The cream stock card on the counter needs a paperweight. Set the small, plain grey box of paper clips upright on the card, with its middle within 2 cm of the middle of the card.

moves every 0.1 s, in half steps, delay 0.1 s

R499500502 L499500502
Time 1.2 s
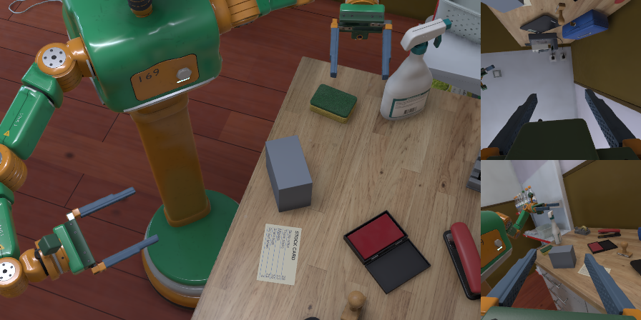C558 R448738372586511550544536418080e383728391 L543723431489513401599498488080e519747514

L496500501
L493504496501504498500
L485512489502508491500
L475520481501514487500e510512481
L463526474502520483500e514520472
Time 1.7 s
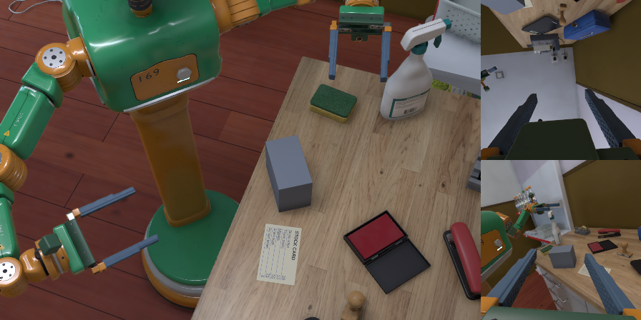C558 R448738372586511550544536418080e383728391 L541725429485514402599495484080e520748513

L449532467505526476500e519518467
L437538461505532468500e520516462
L429540459503540460500e524514455
L419542462502546454500e527512448
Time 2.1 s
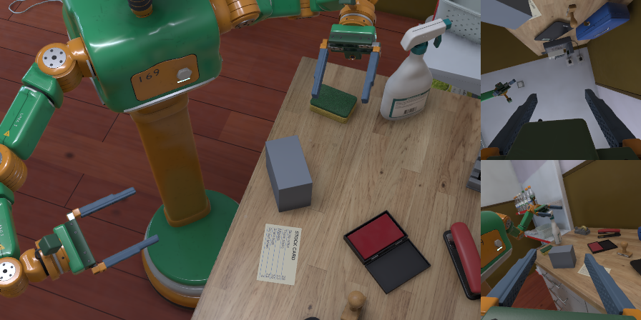C558 R448738372586511550544536418080e383728391 L530731421469520407591478465080e524752505

L411544463500550449500e530508444
L408548468498554441500e531504439
L411550478497558435500e530496437
L417552489494562430500e530490435
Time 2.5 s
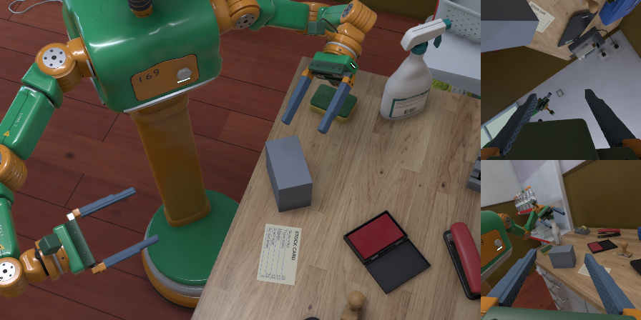C558 R448738372586511550544536418080e383728391 L512741413448536423557448437080e529753493

L427552497493564426500e530482437
L443556503492564422500e529476438
L461556509492562422500e524472443
L479554515494560421500
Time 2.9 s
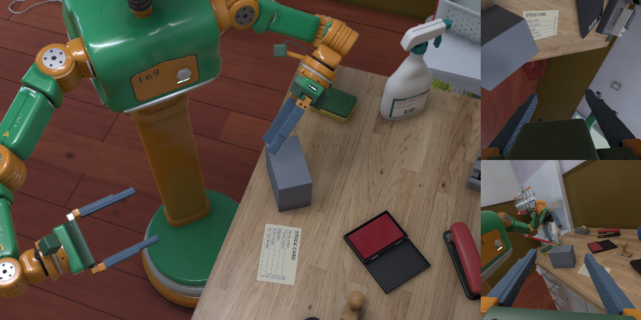C558 R448738372586511550544536418080e383728392 L498752411444562445492430429080e535749480

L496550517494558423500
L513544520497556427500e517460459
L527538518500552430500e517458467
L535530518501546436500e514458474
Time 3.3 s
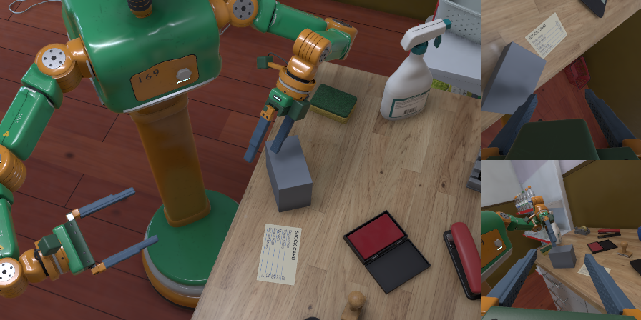C558 R448738372586511550544536418080e383728392 L498761414463584460437445444080e538743474

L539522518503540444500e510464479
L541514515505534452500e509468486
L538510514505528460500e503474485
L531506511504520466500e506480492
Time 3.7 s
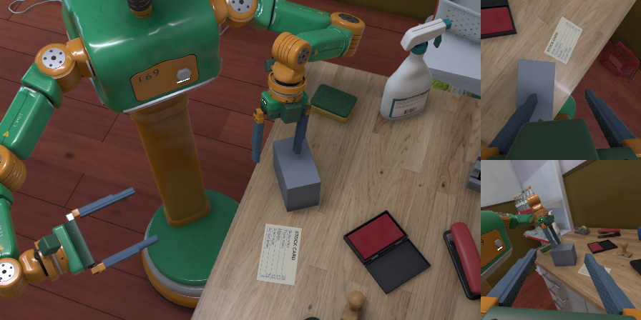C558 R447738372586510550544536418080e383728392 L506766417490594469408480468080e540735470

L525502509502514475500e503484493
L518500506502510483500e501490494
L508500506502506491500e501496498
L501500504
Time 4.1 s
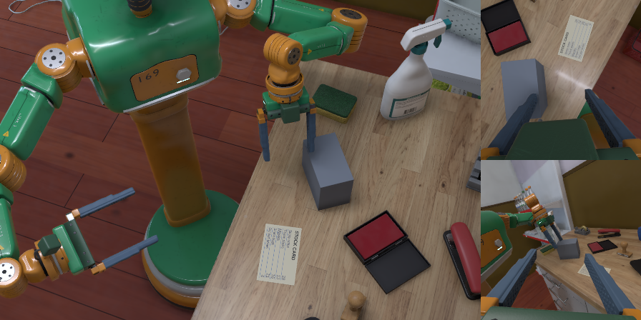C558 R447738372586510550544536418080e383728392 L511766418506596471402500480080e541731468

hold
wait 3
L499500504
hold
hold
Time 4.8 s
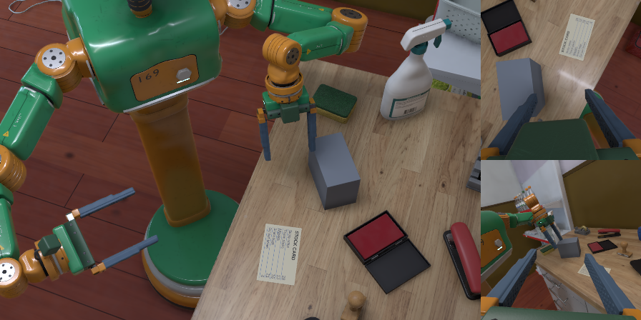C558 R448738372586510550544536418080e383728392 L511766418506596471402500480080e541731468

hold
L513500503
L532502505498498500500e507482537
L555506506496496499500e507476558
L574508507496496499500
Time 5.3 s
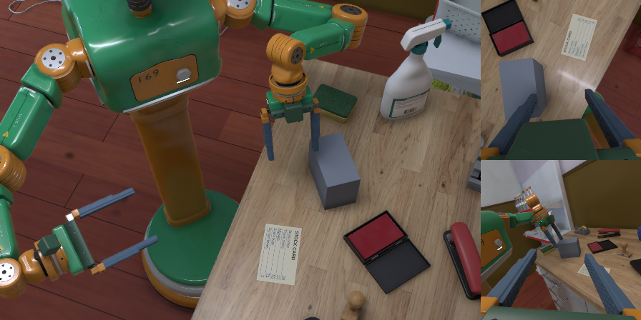C558 R447738372586510550544536418080e383728392 L514767418506596471402500480080e541729472

L582510507496496499500
L579512506495496497500
L558516503
L533522500
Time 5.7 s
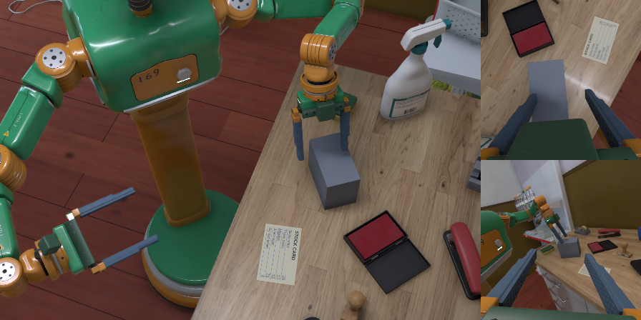C558 R448738372586511550544536418080e383728392 L532769419507595469403499477080e541724487

L515538494
L506554492
L500562492498500499500
L501560494498500499494
